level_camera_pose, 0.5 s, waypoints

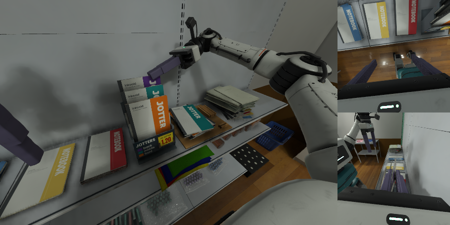R -58 128 401, -81 36 -47, -45 15 88, 15. L -270 153 68, 0 100 0, 88 0 47, 128. Base. Head -28 36. Camera 416, 0 59 81, 100 0 0
R486532350419536453455515588015 L433538267500600500588500547128 B500500500 E500500

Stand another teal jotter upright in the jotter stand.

R492526355423546456457515589053
